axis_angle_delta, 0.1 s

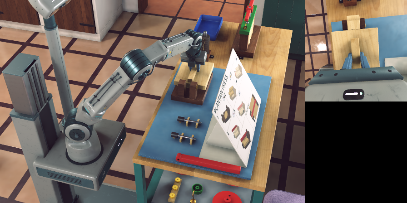R 427 491 109, 0 33 -94, 100 0 0, 24. Base. Camera 813 -1171 1398, -26 71 -66, 95 31 -4

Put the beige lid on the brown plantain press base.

position: 0.0 -0.2 -1.0; gripper: 0.0
base: 0.0 0.0 0.0
